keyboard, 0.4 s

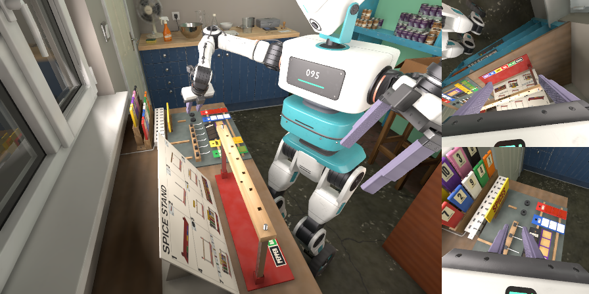R -148 516 988, -28 81 52, 90 3 43, 38. L 270 319 364, -42 91 5, -13 0 -99, 128. Base. Camera 664, -2 60 80, 100 3 0

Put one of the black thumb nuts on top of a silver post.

R> a18 f61 w91 i7 q1 j2
